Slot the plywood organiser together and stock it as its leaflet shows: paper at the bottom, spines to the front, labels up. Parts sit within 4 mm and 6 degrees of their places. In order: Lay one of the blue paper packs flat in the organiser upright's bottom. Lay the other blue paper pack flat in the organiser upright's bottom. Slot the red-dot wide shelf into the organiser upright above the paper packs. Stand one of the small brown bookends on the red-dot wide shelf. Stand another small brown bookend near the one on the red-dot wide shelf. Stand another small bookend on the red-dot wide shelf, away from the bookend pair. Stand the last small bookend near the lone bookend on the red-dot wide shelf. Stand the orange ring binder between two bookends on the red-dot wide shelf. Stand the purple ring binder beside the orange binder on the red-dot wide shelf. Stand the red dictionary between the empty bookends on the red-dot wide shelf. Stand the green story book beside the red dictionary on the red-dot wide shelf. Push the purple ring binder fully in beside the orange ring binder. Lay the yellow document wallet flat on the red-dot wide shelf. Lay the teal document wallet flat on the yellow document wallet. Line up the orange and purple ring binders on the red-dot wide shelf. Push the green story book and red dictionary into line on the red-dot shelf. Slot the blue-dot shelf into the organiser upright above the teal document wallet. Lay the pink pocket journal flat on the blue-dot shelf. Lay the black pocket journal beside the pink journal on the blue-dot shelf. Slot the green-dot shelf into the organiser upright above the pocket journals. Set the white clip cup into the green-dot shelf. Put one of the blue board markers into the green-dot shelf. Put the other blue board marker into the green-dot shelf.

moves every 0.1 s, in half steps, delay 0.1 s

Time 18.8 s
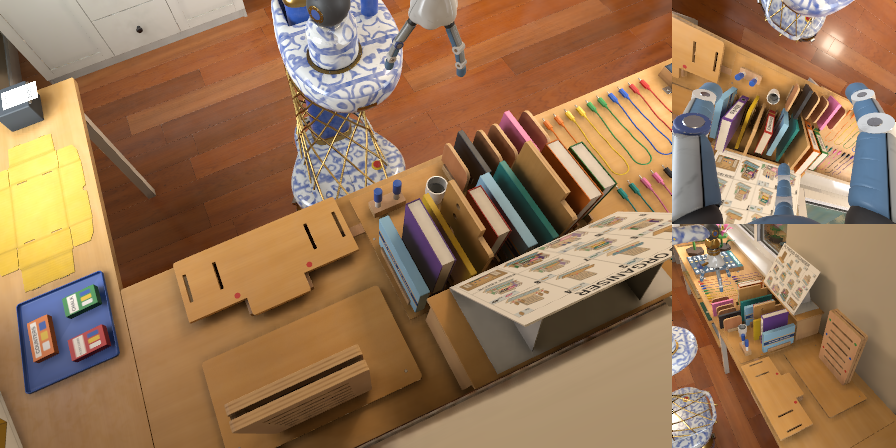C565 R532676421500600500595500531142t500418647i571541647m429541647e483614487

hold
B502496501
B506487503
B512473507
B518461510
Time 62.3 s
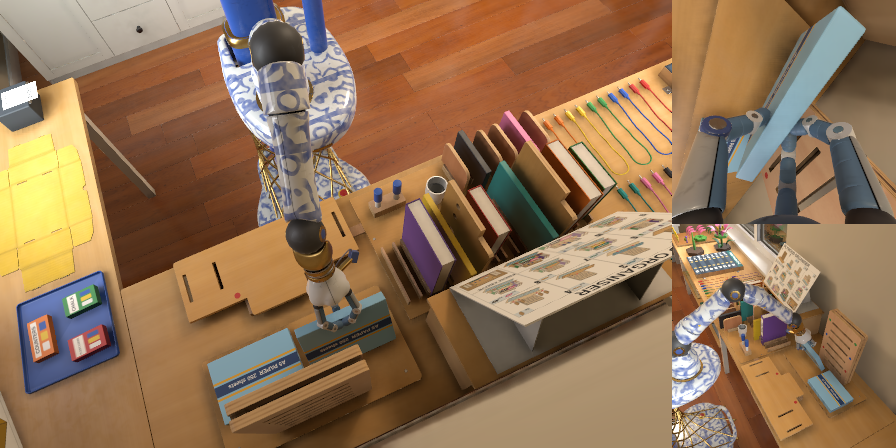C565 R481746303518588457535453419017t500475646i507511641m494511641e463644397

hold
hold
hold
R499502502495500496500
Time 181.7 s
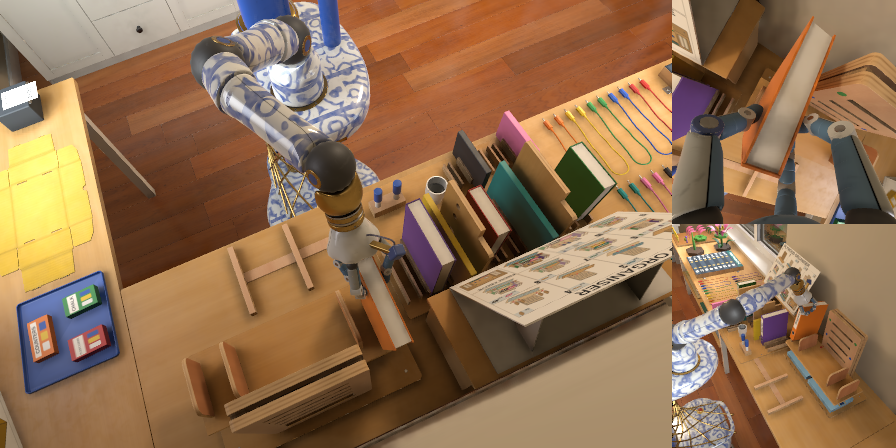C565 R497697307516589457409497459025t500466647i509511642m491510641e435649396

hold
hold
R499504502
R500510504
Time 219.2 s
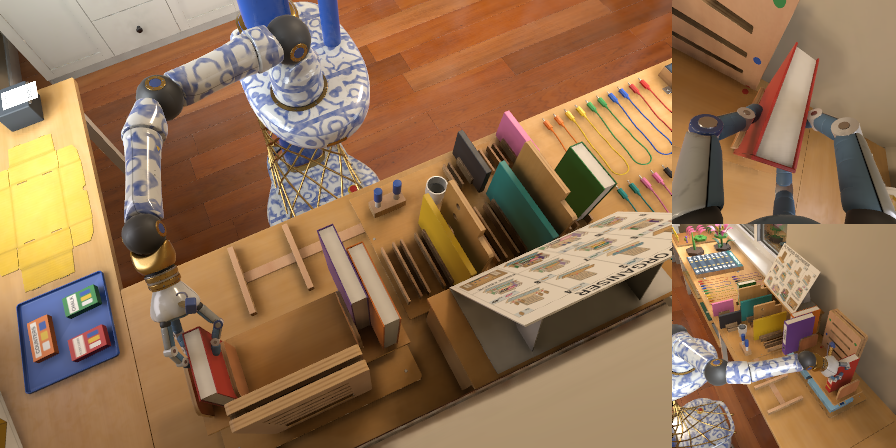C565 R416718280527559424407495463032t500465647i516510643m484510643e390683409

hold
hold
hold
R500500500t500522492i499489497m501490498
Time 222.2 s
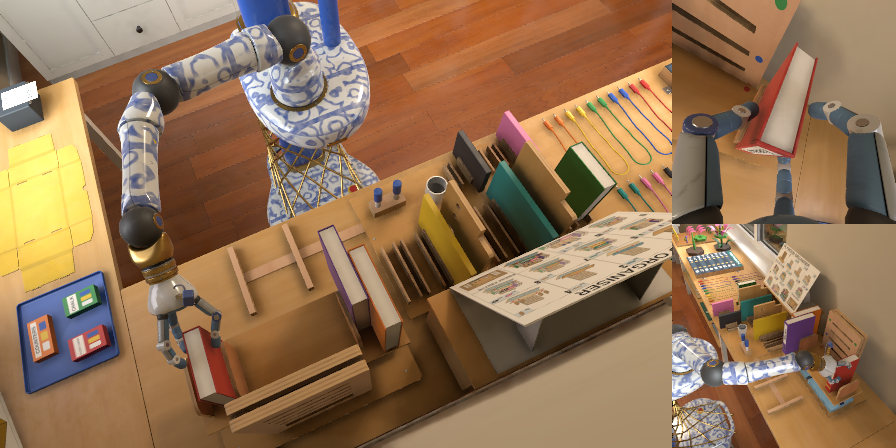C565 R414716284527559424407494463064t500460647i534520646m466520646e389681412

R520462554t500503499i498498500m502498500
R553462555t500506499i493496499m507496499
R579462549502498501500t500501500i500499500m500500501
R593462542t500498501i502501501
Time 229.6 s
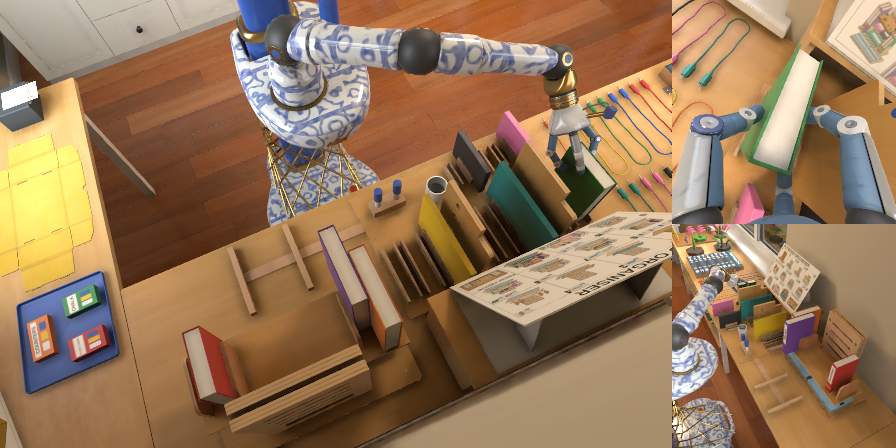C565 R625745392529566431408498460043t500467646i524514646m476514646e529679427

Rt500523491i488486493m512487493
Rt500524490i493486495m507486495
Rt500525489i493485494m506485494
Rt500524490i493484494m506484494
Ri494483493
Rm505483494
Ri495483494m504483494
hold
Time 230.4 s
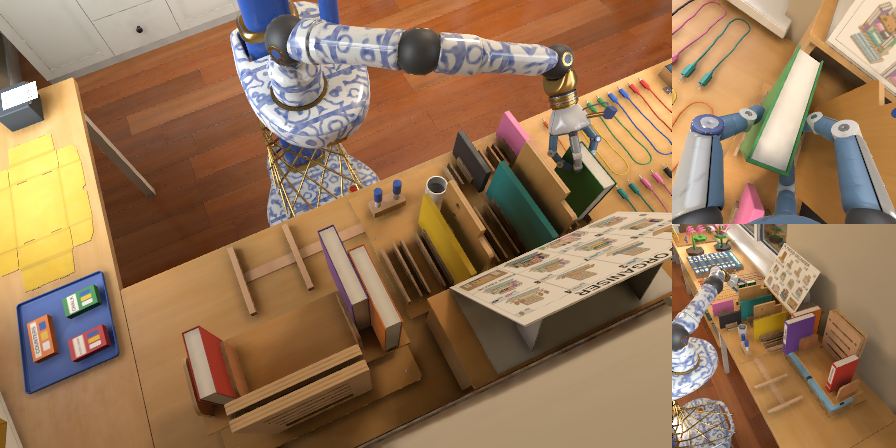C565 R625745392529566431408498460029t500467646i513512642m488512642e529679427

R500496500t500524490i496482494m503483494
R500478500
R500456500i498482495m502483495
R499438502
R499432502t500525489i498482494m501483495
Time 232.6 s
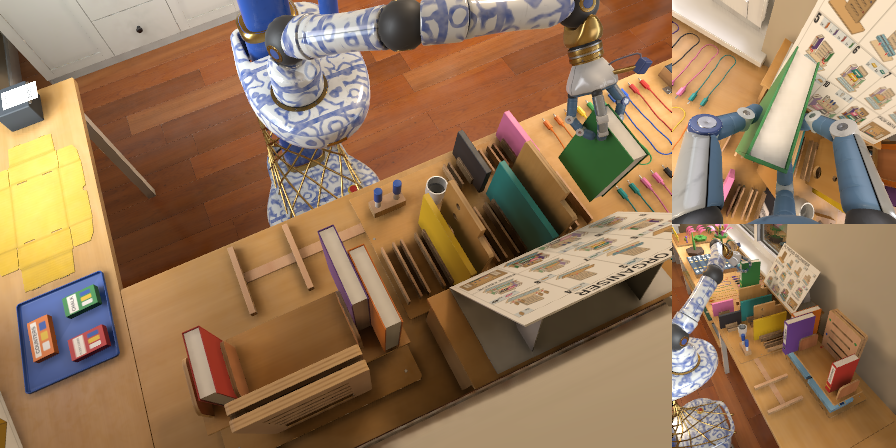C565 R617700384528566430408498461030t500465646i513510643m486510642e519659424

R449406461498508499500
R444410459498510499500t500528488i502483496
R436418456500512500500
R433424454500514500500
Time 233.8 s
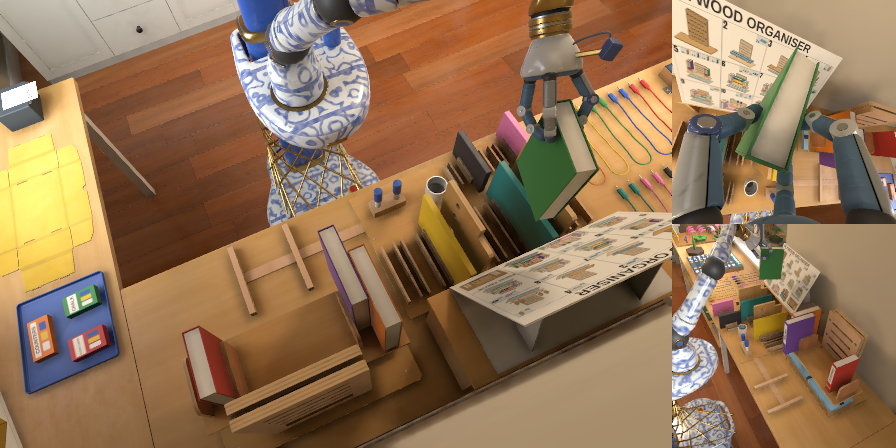C565 R572658354508566425401498487030t500465646i513510643m486510642e491636418

R405468451498512499500e437476491
R405470451500512500500
R405474451500510500500
R403478452498508499500
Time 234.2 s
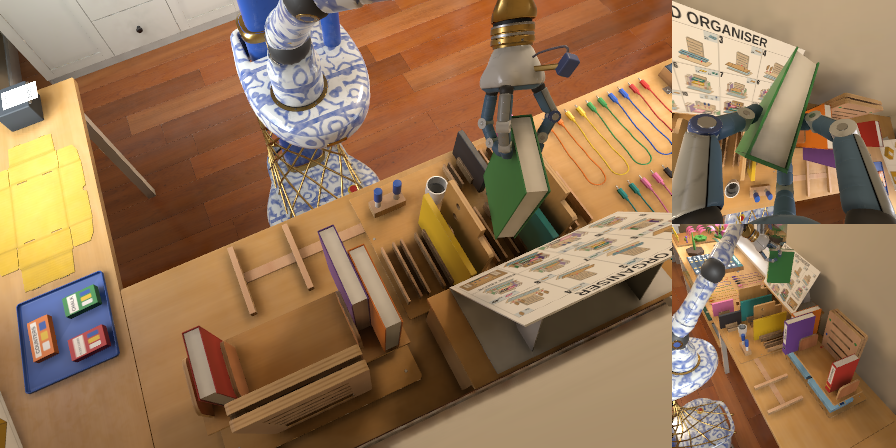C565 R552652343502566425400498496030t500465646i513510643m486510642e478631417

R400478453498508499500
R399480455499506502500
R401484456499506502500
R401486456
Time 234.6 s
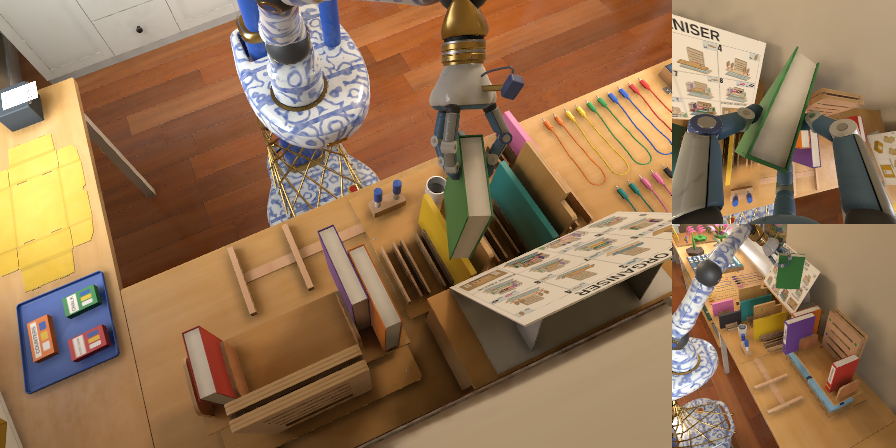C565 R531648333498566425400498500030t500465646i513510643m486510642e464627419

R399486457498504499500
R398488459
R398490459
R398490459e448500506
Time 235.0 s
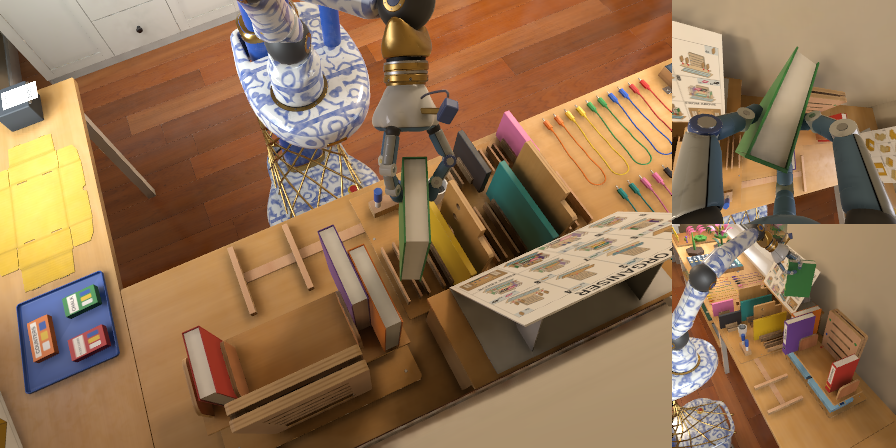C565 R510646324497566425400498502030t500465646i513510643m486510642e453624422

R397492461
R395494462499500502500
R396494465
R396494465
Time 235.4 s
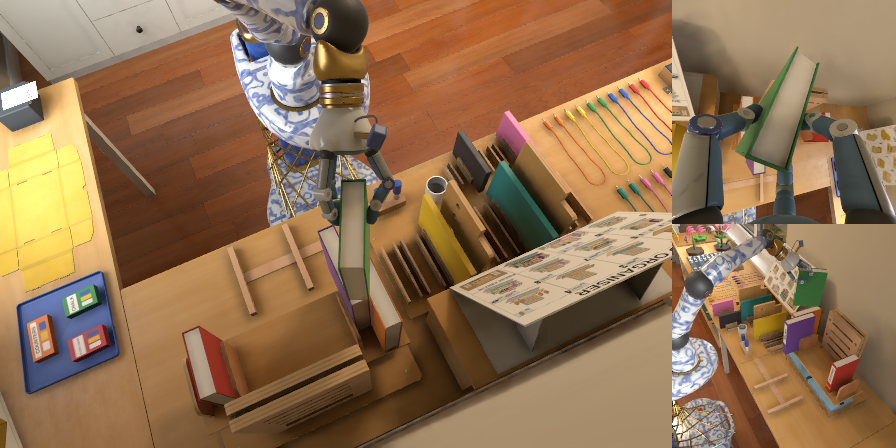C565 R488646315497566425400498502030t500465646i513510643m486510642e441624424

R395496466498498499500
R392498467
R391500469498498499500
R393500470500496500500
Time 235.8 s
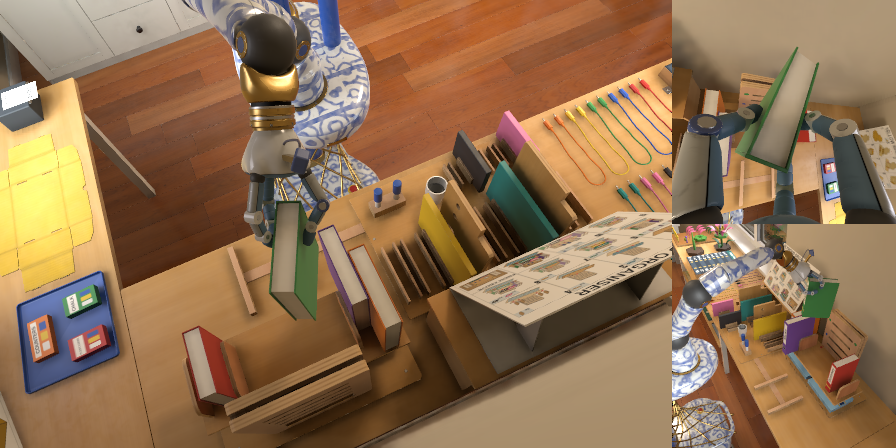C565 R465646308498566425400498501030t500465646i513510643m486510642e431627424

R392502472499496502500
R391504471497496501500
R392506474
R391508476498496499500
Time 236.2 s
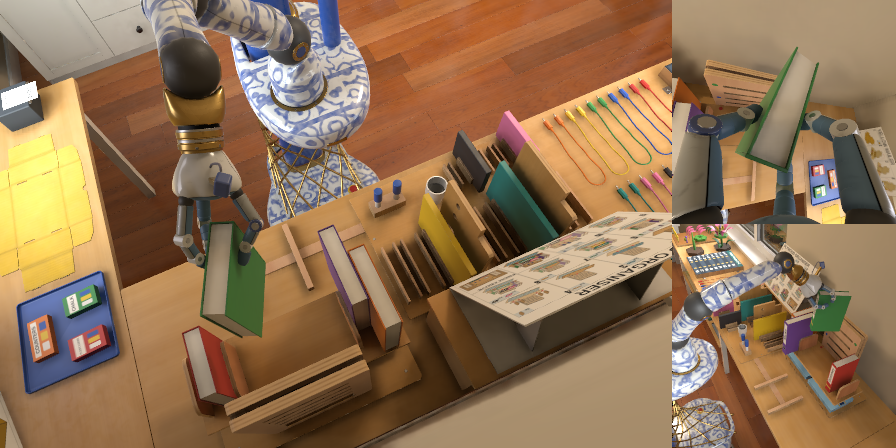C565 R443647301500566425400498497030t500465646i513510643m486510642e420632422

R392510478500496500500
R391514480500496500500
R396520480499496502500
R396526480497494501500
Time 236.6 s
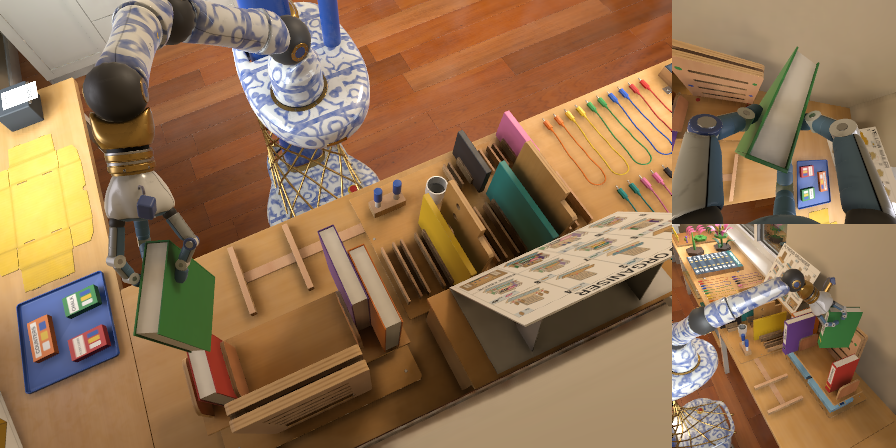C565 R423650297503566425400498494030t500465646i513510643m486510642e411640419

R399538481497492501500
R406552482500488500500
R427570482500482500500
R453586478499476502500
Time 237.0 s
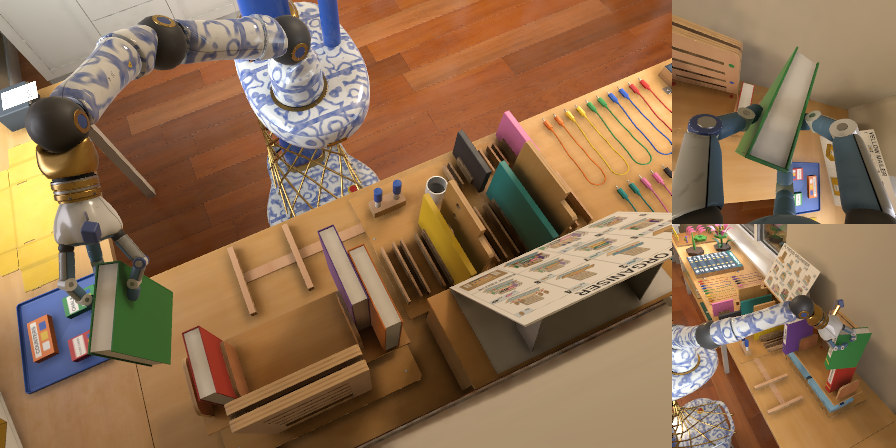C565 R400661292509566426401497486030t500465646i513510643m486510642e404651414

R485588479497470501500
R510584481500468500500
R521564487500474500500
R521542491500482500500
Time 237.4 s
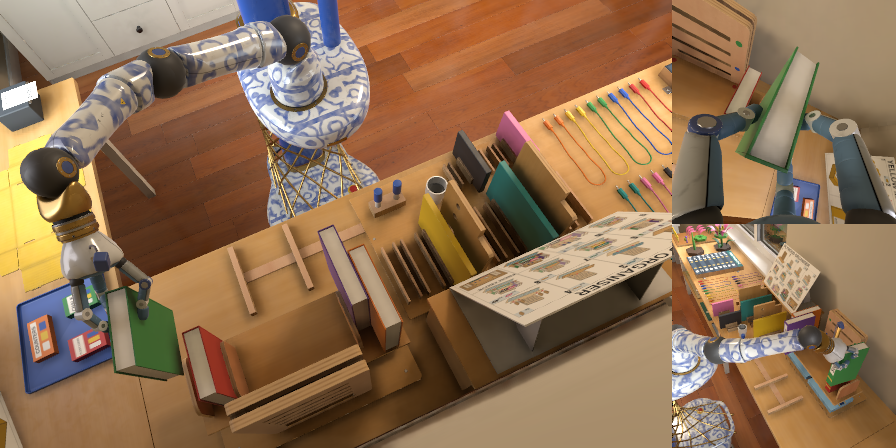C565 R398679288525566429407497465030t500465646i513510643m486510642e400664408

R512518498500490500500
hold
hold
R499496502498500499500
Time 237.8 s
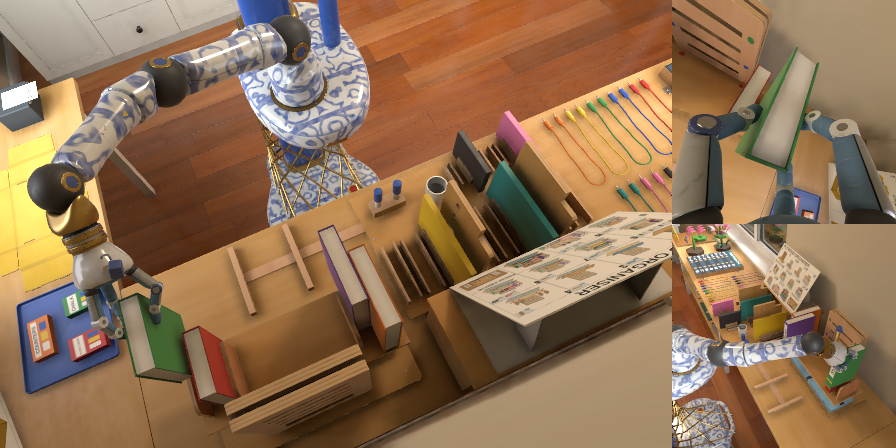C565 R400684287529567431409497459030t500465646i513510643m486510643e399668406

hold
hold
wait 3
R501500503
R502504505
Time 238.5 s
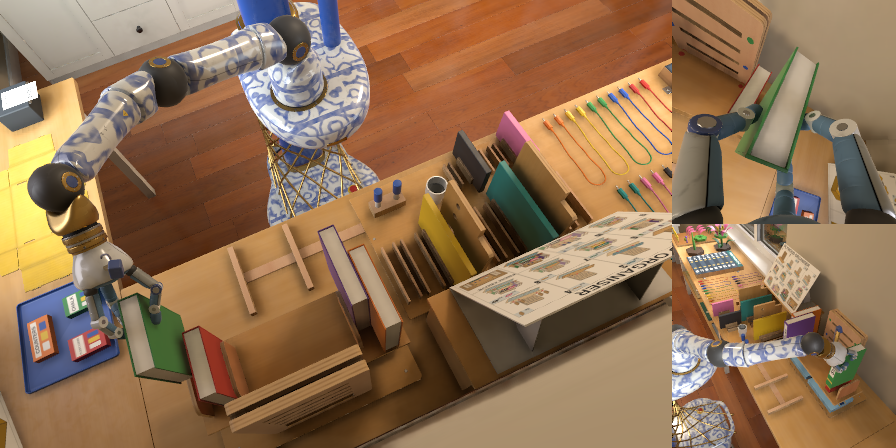C565 R400684287529566431409497459030t500465646i513510643m486510643e399668406

R502508505
R500508504
R500506504
R502506505501498498500
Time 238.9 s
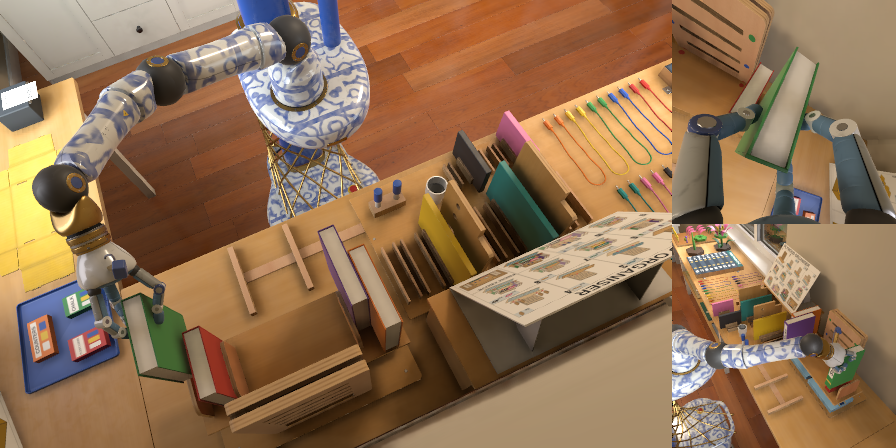C565 R401686288529566431409497459030t500465646i513510643m486510643e397669408

R502506505
R500508504
R500508504
R502506505
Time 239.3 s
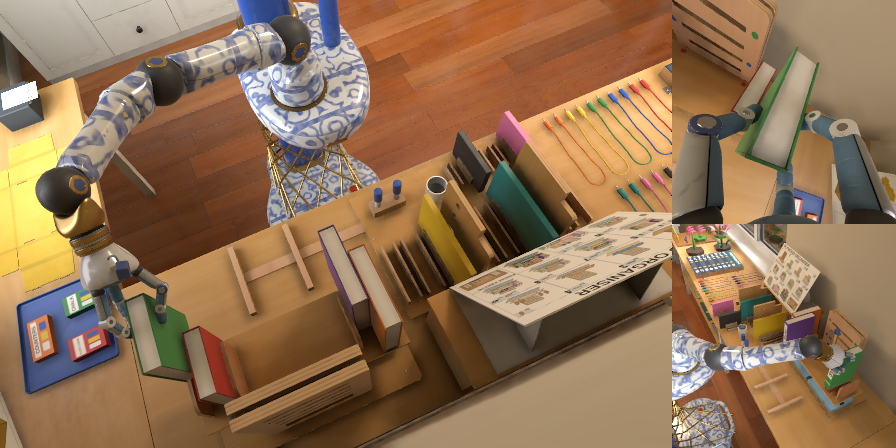C565 R401688288530567432409497458030t500465646i513510643m486510643e396669408

R502506505
R502508505
R500508504
R500508504
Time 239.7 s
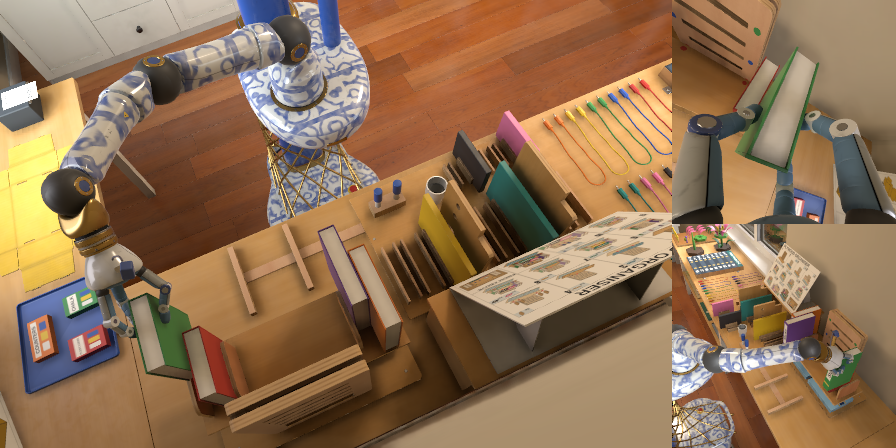C565 R401690289530567432409497458030t500465646i513510643m486510643e394670410

R500506504
R499506502
R500508500
R502508501
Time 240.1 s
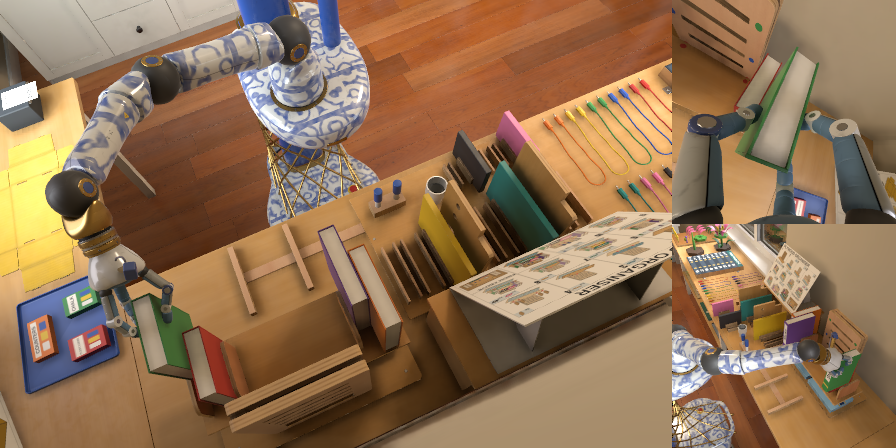C565 R401693290530567432409497458030t500465646i513510643m486510643e393671411

R501508503
R499510502
R500496500
hold
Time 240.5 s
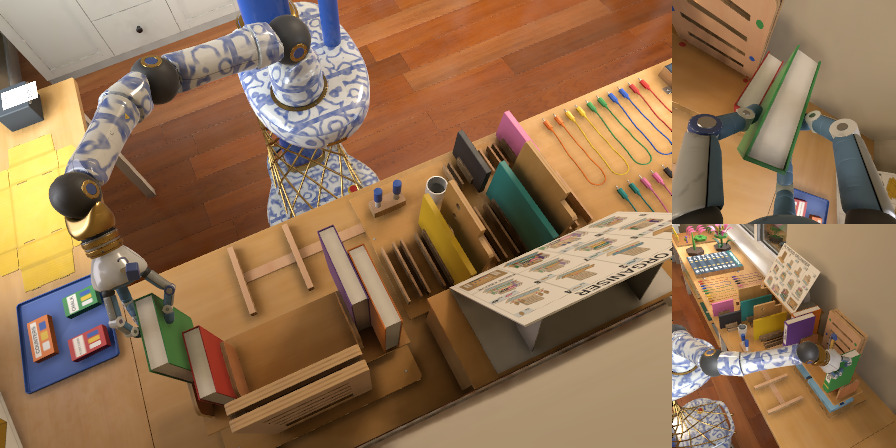C565 R401694290530566431409497458030t500465646i513510643m486510642e392672412

hold
hold
hold
hold
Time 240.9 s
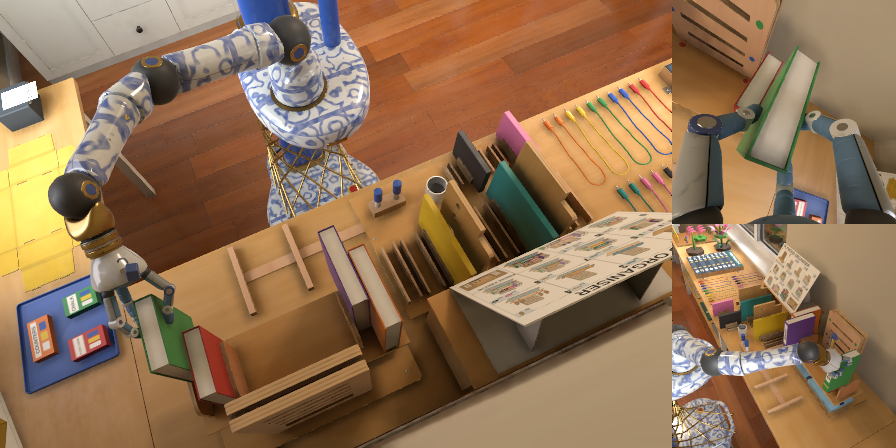C565 R401694290530566432409497458030t500465646i513510643m486510643e393672411

R500488504499500497500
R500482506
R498484504
hold
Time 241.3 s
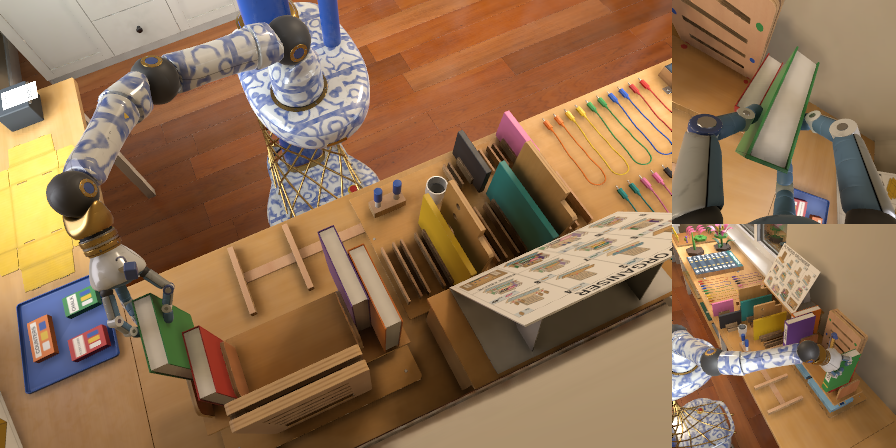C565 R401692290530566432409498458030t500465646i513510643m486510643e393671411

hold
R501496503
hold
hold
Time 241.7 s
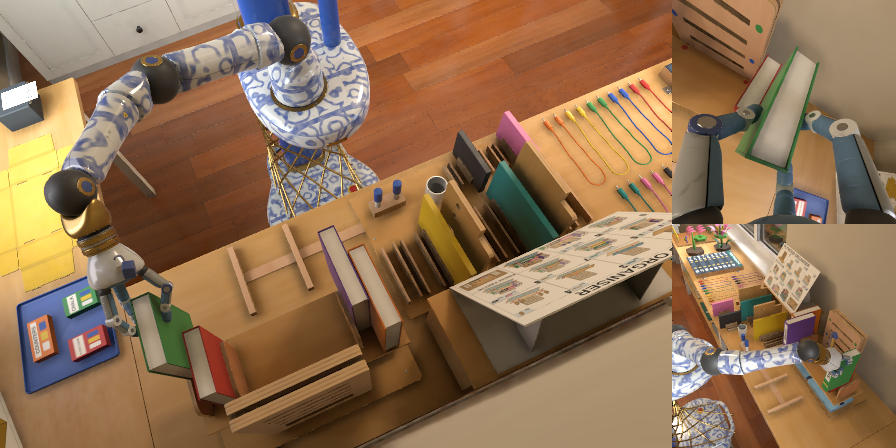C565 R401692290530566432409498458030t500465646i513510643m486510643e393671411

hold
R501498503
R501502503
R501506503
R499508502
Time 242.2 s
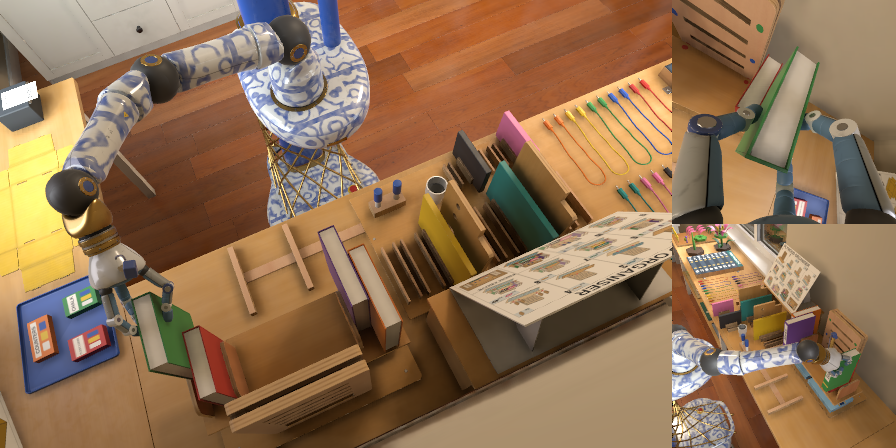C565 R402692290530566431409498458030t500465646i513510643m486510643e393671411

R499506502501500498500
R501506503
R501506503
R499506502
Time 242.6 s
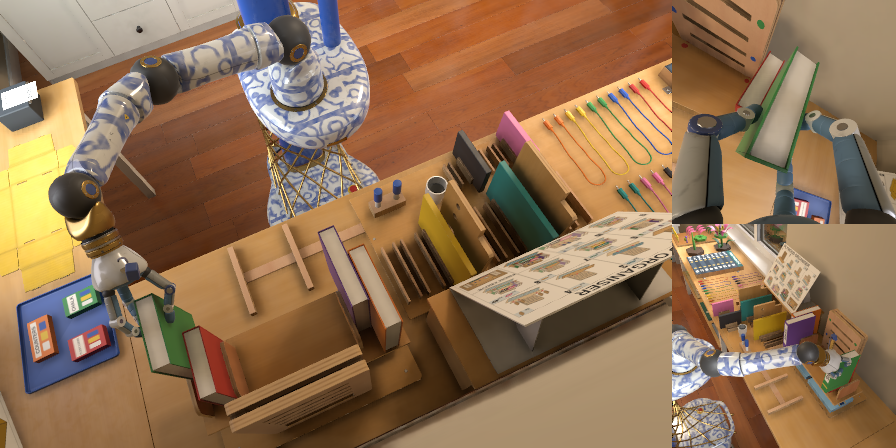C565 R402695290531566432409499458030t500465646i513510643m486510643e392672412

R499504502
hold
hold
hold
R500522500
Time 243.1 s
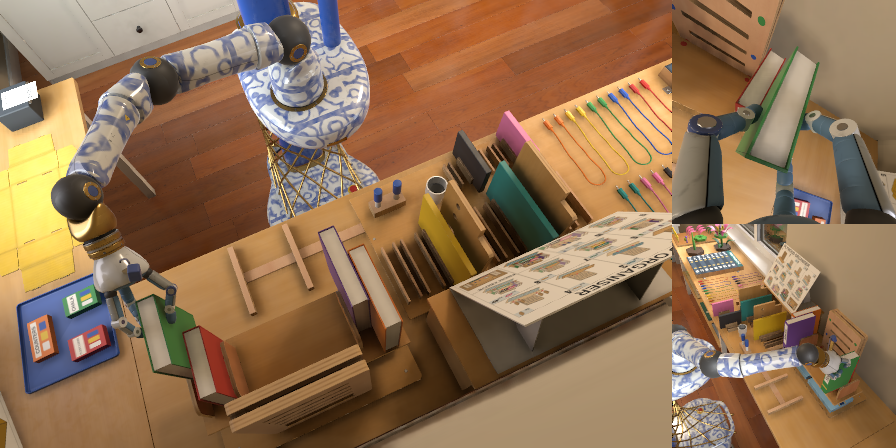C565 R401696290531566432409499458030t500465646i513510643m486510643e391673412

R500546500
R499562502
R499560502
R497556503
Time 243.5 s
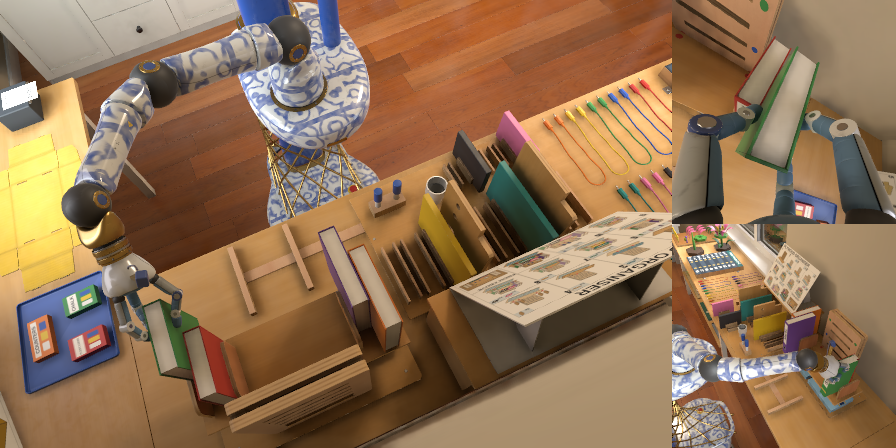C565 R402704290531566432409499458030t500465646i513510643m486510643e389677413

R497544501
R499524502
R501506503
hold
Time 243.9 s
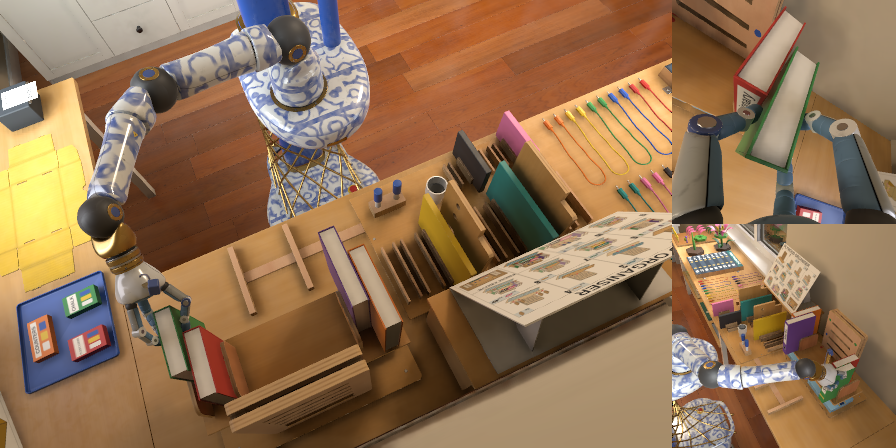C565 R401714290531566432409499458030t500465646i513510643m486510643e387681414

hold
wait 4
R499494502
hold
hold
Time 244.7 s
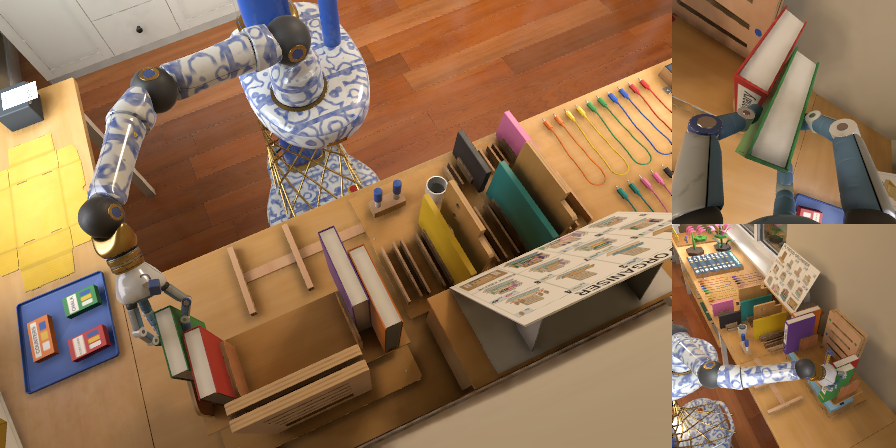C565 R401714290531566432409499458030t500465646i513510643m486510643e387681414

hold
R501500503
R501502503
R499504502498500499500
R499506502
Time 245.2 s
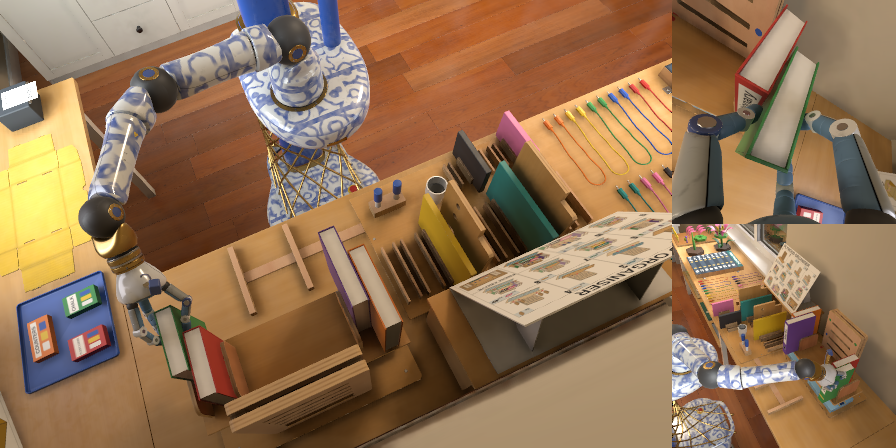C565 R401715290531566432409499458030t500465646i513510643m486510643e387682414

R499506502496500498500
R499502502
R499504502
R502506501
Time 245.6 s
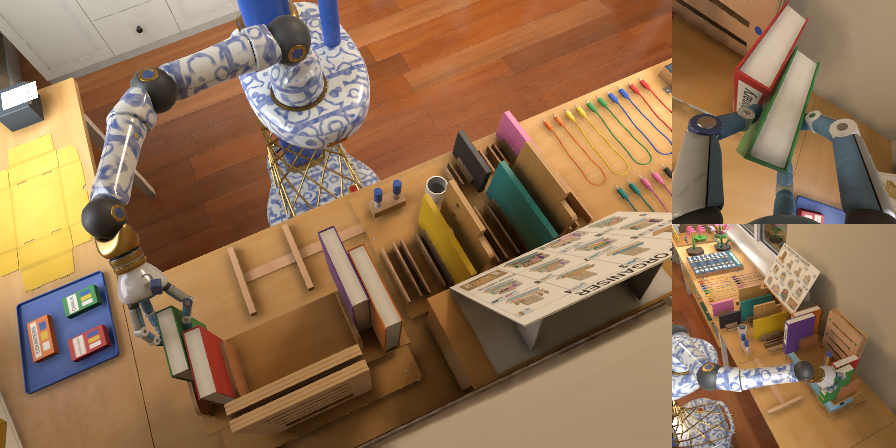C565 R401716290531565431409499458030t500465646i513510643m486510643e386683415

R500506500
hold
hold
R500498500
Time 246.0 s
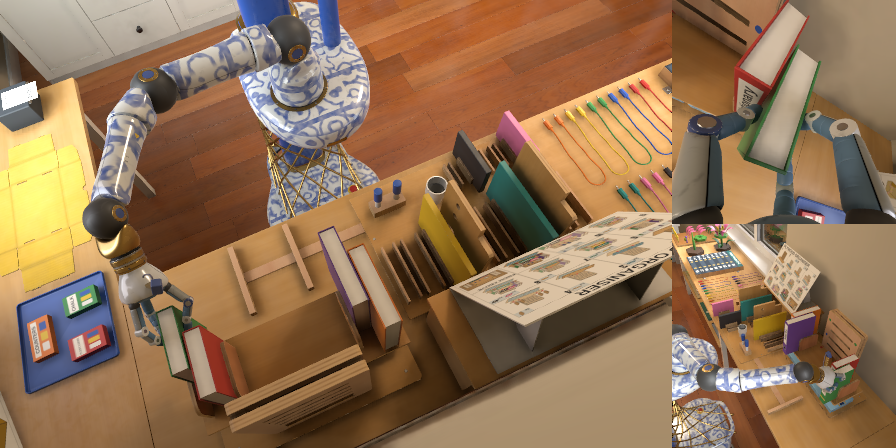C565 R401717291531565431409499458030t500465646i513510643m486510643e386684415

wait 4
R500498500
hold
hold
Rt500527488i501485496m501487496
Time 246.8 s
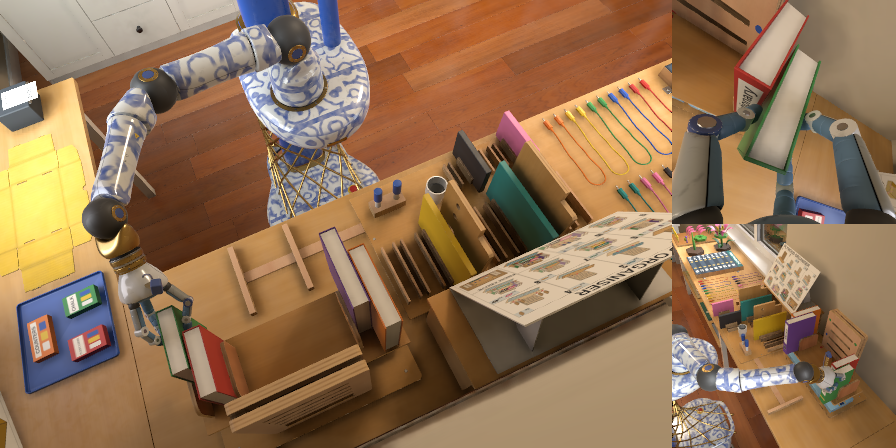C565 R401717291531565431409499458030t500465646i513510643m486510643e386684415

R500500500t500513496i499495499m501496499
Rt500499500i500499500m500499500
Ri501500500m499500500
Rt500498500i502500500m498500500
Rt500499500i503501500m497500500
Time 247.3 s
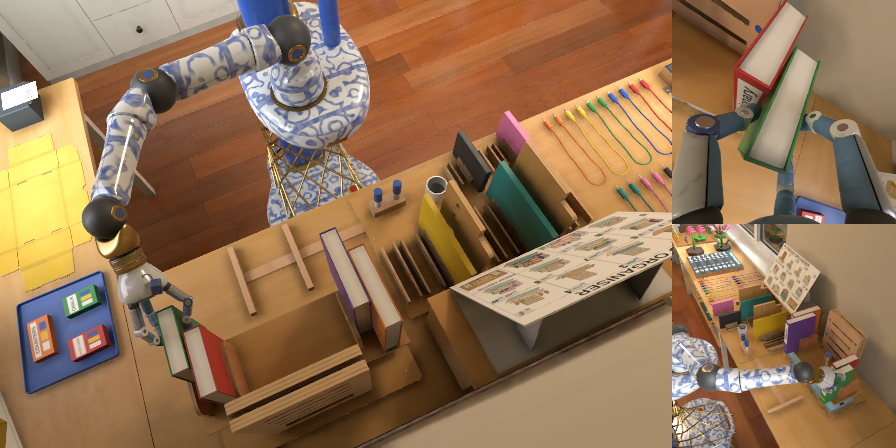C565 R401717291531565431409499458032t500463646i513512643m486511643e386684415

Rt500498500i504501500m496501500
Rt500492500i517507502m483508502
Ri519508503m479509503
Rt500496500i515506503m485507503
Rt500501501
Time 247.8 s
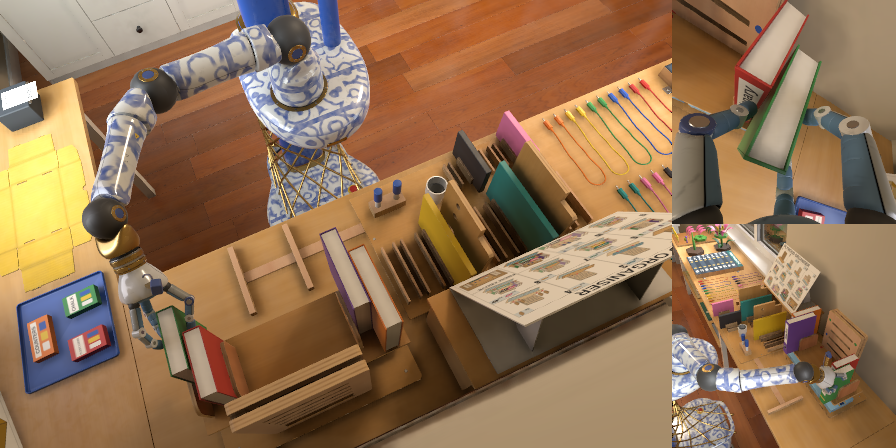C565 R401717291531565431409499458056t500456646i527517645m473517645e386684415

Rt500504500
Rt500504500
Rt500503500
hold
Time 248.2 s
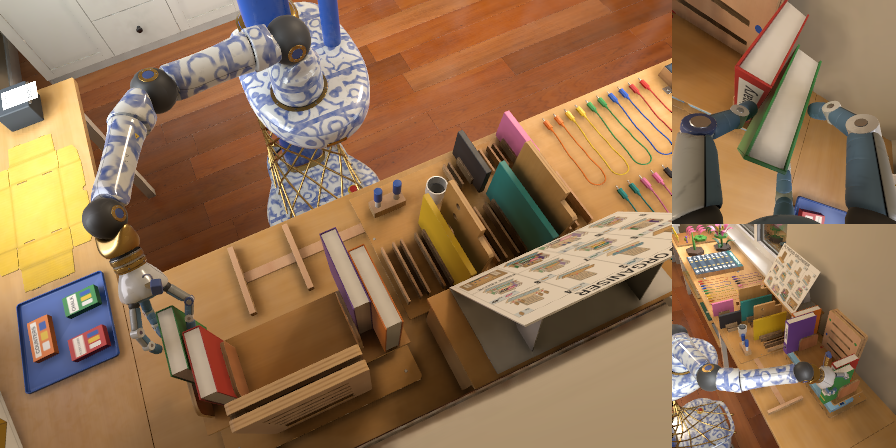C565 R401717291531565431409499458064t500458646i534520646m466520646e386684415

Ri501500500
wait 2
R503500499
hold
R500500500
hold
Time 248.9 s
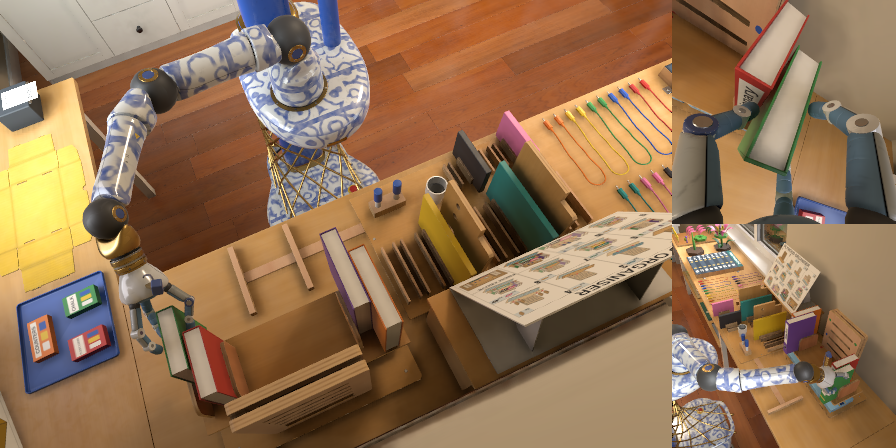C565 R401717290531565431409499458063t500460647i534519646m466520646e386684415

hold
R489502526
R478504552
R468502571
R469502574500502500500t500503500i498499500m502499500
